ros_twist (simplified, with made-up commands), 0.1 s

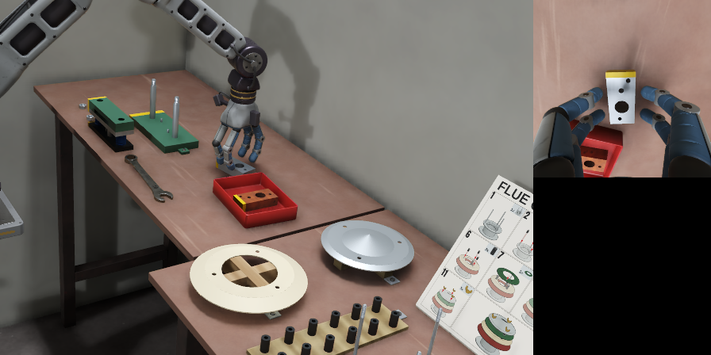R 907 -132 897, 0 0 -100, 97 23 0, 53, tips 18 -34 146, 18 34 147, -18 35 146, -18 -35 146. Camera 25 -1435 1650, 54 71 -45, 83 -55 10

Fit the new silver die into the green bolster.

twist: {linear: {x: 0.001, y: 0.001, z: -0.045}, angular: {x: 0.00, y: 0.00, z: 0.00}}
gripper: {position: 0.044}
thumb: {thumb_x: 0.000, thumb_y: 0.009, thumb_z: 0.000}
index: {index_x: 0.000, index_y: 0.000, index_z: 0.000}
middle: {middle_x: 0.000, middle_y: 0.000, middle_z: 0.000}
ring: {ring_x: 0.000, ring_y: 0.000, ring_z: 0.000}
